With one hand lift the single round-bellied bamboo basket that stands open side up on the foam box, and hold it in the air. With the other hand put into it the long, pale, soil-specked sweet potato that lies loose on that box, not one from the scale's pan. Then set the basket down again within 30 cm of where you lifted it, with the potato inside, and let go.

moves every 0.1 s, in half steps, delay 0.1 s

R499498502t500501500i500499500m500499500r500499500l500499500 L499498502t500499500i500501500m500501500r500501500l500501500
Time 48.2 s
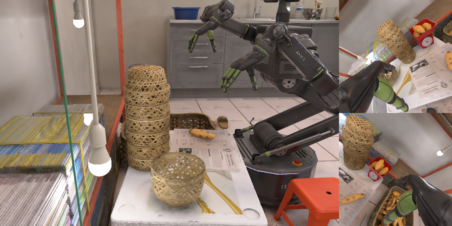C519 R539541595500600500400500495096t515488623i521606624m504606625r487607622l472604602e556504673 L562563498500600500600500505096t515512623i521394624m504394625r487393622l472396602e642564487

R501508498500496500500t500512501i500488501m500488500r500488500l500491505e501496498 L496502495t500489501i500512501m500512500r500512500l500509505
R501522494500492500500t500511501i500493501l500492504e504492502 L489508487i500513501l500508504
R500546487500484500500i500494501m500495500r500495500e497506501 L477520475499502502500t500485501i500513500m500512500r500512500
R500572478500476500500t500501500i500499500m500500499r500497500l501497501 L465530459500502504500t500487500i500512500m500512500r500512500l501511503
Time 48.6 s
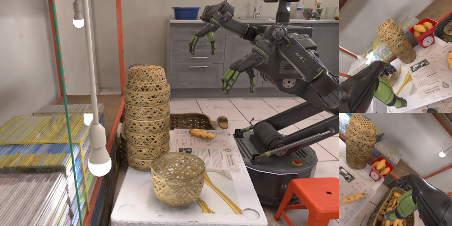C519 R539543594500600500400500492084t515497624i521597625m504597625r488597622l472598606e557503673 L561564497500600500600500505084t515503624i521405625m504403625r487403622l472402606e642564487

R501590471498470499500t500508501i500494500m500498500 L455538447500502504500t500487500i500512500m500512500r500512500l500513502
R500598469498466499500t500501500i500497500 L453542444499504506500t500489500i500505500m500512500r500512500l500506501
R500598469500466500500t500507501e481574493 L451540443499504506500t500496500i500505500m500505500r500505500
R503598468500466500500t500497500i500501500 L451540443499504506500t500497500i500504500m500504500r500504500l500502499
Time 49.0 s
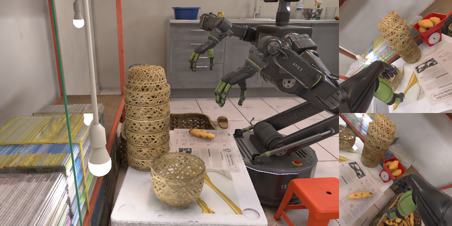C519 R538564587500600500405500467076t515503625i521593626m504594625r488594622l473592608e553512673 L551574484497600501600503502053t515487624i521418625m504419625r488419622l473416610e641564487

R501600467498466499500 L451540443497502505500t500497500i500503500m500501500
R501598467497466501500 L451540443496502507500t501484498i500508499m500505499
R500598469497466501500 L451542443498504508500t500494500i500504500m500502500
R500598469497468501500 L451540443499504506500t500503500i500499500m500501500
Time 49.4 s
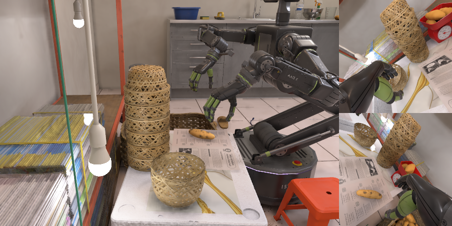C519 R539587580500600500417500444078t515500625i521593626m504594625r488594622l473592608e551528670 L540584472493600500600507500039t516478624i521425625m504423625r488421622l473419609e637562486

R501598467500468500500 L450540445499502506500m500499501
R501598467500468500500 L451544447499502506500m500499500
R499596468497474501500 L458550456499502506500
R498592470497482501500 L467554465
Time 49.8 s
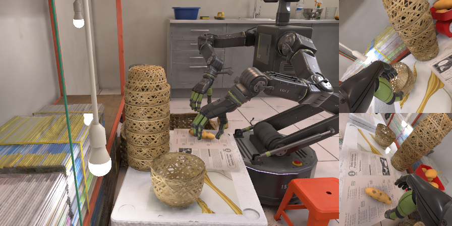C519 R539609572500600501433501426078t515500625i521594626m504594625r488594622l473592608e551540666 L529594459490599501599510498047t515484624i521422625m504422625r488421622l473419609e626562487

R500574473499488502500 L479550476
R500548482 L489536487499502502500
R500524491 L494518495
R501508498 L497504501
